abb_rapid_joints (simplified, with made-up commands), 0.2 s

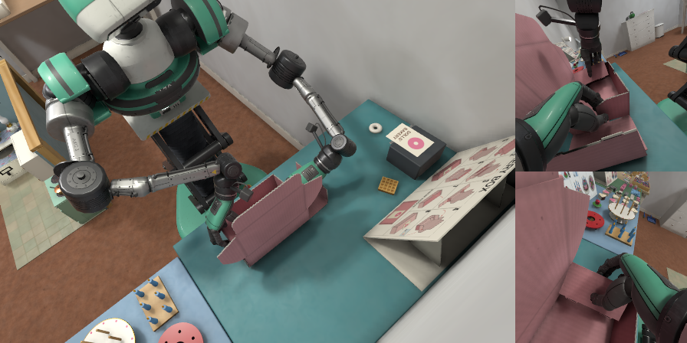R joints 91 21 -106 94 58 -102 173, 513 -100 804, 31 6 -95, 1 -100 -6, 34, tips 15 22 125, 24 70 126, 7 70 125, -10 41 64, -21 39 58. L joints 51 31 -43 64 107 -84 -71, 498 118 783, -29 -33 -90, -6 94 -32, 0, tips 15 -39 124, 26 -52 125, 7 -51 125, -10 -40 64, -20 -40 57. Torso joints 223. Camera 921 -145 1633, -53 23 -82, 60 78 -17
T_ROB_R: MoveAbsJ [90.7,21.2,-105.6,94.1,57.7,-102.2,172.8], v10, fine, tool0;
T_ROB_R: g_MoveTo 33.6;
T_ROB_R: Set_thumb [15.3,21.7,124.8];
T_ROB_R: Set_index [23.8,70.1,125.8];
T_ROB_R: Set_middle [6.7,70.5,125.2];
T_ROB_R: Set_ring [-9.6,40.7,64.2];
T_ROB_R: Set_little [-21.4,39.2,58.1];
T_ROB_L: MoveAbsJ [51.2,31.2,-43.2,63.7,106.6,-84.3,-71.3], v10, fine, tool0;
T_ROB_L: g_MoveTo 0.0;
T_ROB_L: Set_thumb [15.4,-39.2,124.1];
T_ROB_L: Set_index [25.9,-52.3,125.4];
T_ROB_L: Set_middle [7.0,-51.4,125.1];
T_ROB_L: Set_ring [-9.9,-40.3,64.2];
T_ROB_L: Set_little [-20.3,-39.5,57.4];
Set_torso [223.4];

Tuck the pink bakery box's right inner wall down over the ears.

T_ROB_R: MoveAbsJ [90.6,21.1,-105.7,93.8,57.7,-102.0,172.6], v10, fine, tool0;
T_ROB_R: g_MoveTo 31.2;
T_ROB_R: Set_thumb [14.2,23.6,124.5];
T_ROB_R: Set_index [23.5,68.1,125.4];
T_ROB_R: Set_middle [6.8,70.2,125.2];
T_ROB_R: Set_ring [-9.7,40.8,64.6];
T_ROB_R: Set_little [-21.1,39.3,58.2];
T_ROB_L: MoveAbsJ [51.6,30.4,-43.6,61.7,106.7,-85.1,-71.2], v40, fine, tool0;
T_ROB_L: Set_thumb [21.1,-78.0,101.5];
T_ROB_L: Set_index [18.7,-33.1,115.8];
T_ROB_L: Set_middle [4.2,-34.0,113.7];
T_ROB_L: Set_ring [-9.9,-40.3,61.3];
T_ROB_L: Set_little [-20.3,-39.5,55.5];
